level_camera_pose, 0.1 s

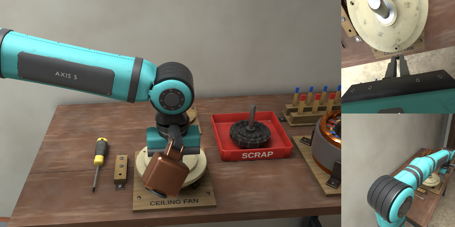R -7 544 598, -1 100 0, 100 1 6, 10. Camera 639, -1 53 84, 100 3 0
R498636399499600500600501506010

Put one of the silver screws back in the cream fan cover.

R498636400499600500600501506000
